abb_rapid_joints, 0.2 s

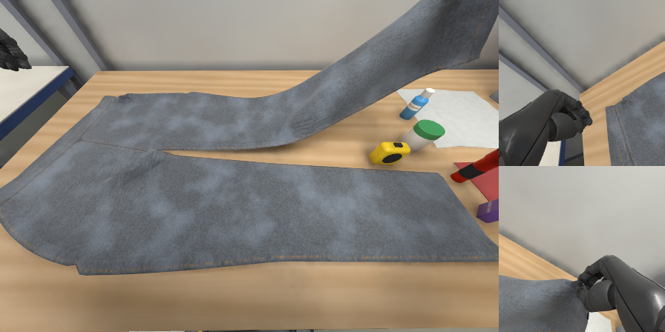R joints 139 53 -77 79 75 -87 29, 628 -361 305, 24 -2 -97, 97 -9 24, 0, tips 19 48 121, 21 61 126, 5 54 124, -13 51 122, -27 53 109. L joints 138 74 -93 86 80 -70 20, 604 495 176, 21 3 -98, -97 -13 -21, 0, tips 15 -54 122, 27 -50 123, 3 -47 123, -13 -50 121, -28 -53 109. Torso joints 100. Base. Head 0 38. Camera 230 1 348, 56 0 -83, 0 -100 0
T_ROB_R: MoveAbsJ [139.2,52.9,-77.2,78.7,75.5,-86.6,28.6], vmax, fine, tool0;
T_ROB_R: g_MoveTo 0.0;
T_ROB_R: Set_thumb [18.7,47.9,121.1];
T_ROB_R: Set_index [21.5,61.4,126.5];
T_ROB_R: Set_middle [4.7,54.0,124.3];
T_ROB_R: Set_ring [-12.6,50.7,121.8];
T_ROB_R: Set_little [-27.2,53.3,109.5];
T_ROB_L: MoveAbsJ [137.9,74.2,-93.1,86.1,80.0,-69.8,20.0], vmax, fine, tool0;
T_ROB_L: g_MoveTo 0.0;
T_ROB_L: Set_thumb [14.5,-54.2,121.7];
T_ROB_L: Set_index [26.7,-49.8,123.3];
T_ROB_L: Set_middle [3.2,-46.8,122.9];
T_ROB_L: Set_ring [-12.9,-50.4,121.3];
T_ROB_L: Set_little [-27.5,-52.8,109.2];
Set_torso [100.3];
Set_base [0.0,0.0,0.0];
Set_head [0.1,38.1];

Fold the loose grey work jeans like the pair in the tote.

T_ROB_R: MoveAbsJ [139.0,52.7,-77.3,78.4,75.4,-86.4,28.5], vmax, fine, tool0;
T_ROB_R: Set_thumb [22.8,83.8,95.8];
T_ROB_R: Set_index [19.6,30.8,111.6];
T_ROB_R: Set_middle [5.0,42.5,118.0];
T_ROB_R: Set_ring [-12.6,51.5,121.7];
T_ROB_R: Set_little [-27.1,53.3,109.5];
T_ROB_L: MoveAbsJ [137.7,73.9,-93.2,85.8,80.0,-69.5,19.9], vmax, fine, tool0;
T_ROB_L: g_MoveTo 0.1;
T_ROB_L: Set_thumb [8.6,-42.3,124.7];
T_ROB_L: Set_index [26.7,-51.6,124.2];
T_ROB_L: Set_middle [2.7,-50.0,124.4];
T_ROB_L: Set_ring [-12.9,-50.5,121.3];
T_ROB_L: Set_little [-27.5,-52.5,109.2];
Set_base [-0.4,0.0,0.0];
Set_head [0.2,38.0];
